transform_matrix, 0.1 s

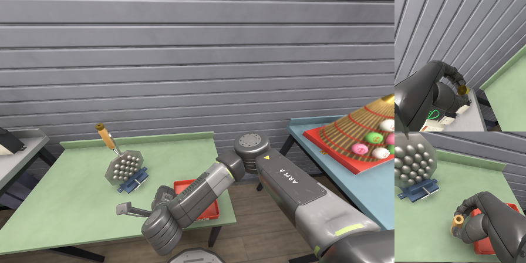R 314 123 83, 11 39 -91, 96 -28 0, 19, tips 15 29 124, 24 63 126, 6 63 125, -10 42 57, -22 41 52. L 391 527 431, 32 26 -91, -95 8 -30, 17, tips 15 -31 123, 23 -63 125, 7 -62 125, -10 -43 56, -22 -42 50. Base. Camera 97 -5 626, 74 -8 -66, -10 -100 1
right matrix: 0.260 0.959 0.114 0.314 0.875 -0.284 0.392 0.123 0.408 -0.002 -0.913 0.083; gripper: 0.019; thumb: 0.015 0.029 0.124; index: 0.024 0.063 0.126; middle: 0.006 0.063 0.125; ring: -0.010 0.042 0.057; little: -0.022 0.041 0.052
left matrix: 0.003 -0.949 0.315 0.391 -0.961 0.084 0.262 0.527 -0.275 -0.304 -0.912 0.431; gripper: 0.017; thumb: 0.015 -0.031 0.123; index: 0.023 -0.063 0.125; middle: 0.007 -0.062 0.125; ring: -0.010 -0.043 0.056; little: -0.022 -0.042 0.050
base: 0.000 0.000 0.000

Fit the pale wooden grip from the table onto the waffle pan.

right matrix: 0.260 0.959 0.114 0.314 0.875 -0.284 0.392 0.123 0.408 -0.002 -0.913 0.087; gripper: 0.004; thumb: 0.016 0.042 0.121; index: 0.023 0.055 0.124; middle: 0.006 0.057 0.123; ring: -0.010 0.042 0.056; little: -0.021 0.041 0.052
left matrix: 0.003 -0.949 0.315 0.391 -0.961 0.084 0.262 0.526 -0.275 -0.303 -0.912 0.431; gripper: 0.002; thumb: 0.017 -0.047 0.118; index: 0.022 -0.055 0.122; middle: 0.006 -0.055 0.121; little: -0.021 -0.042 0.050
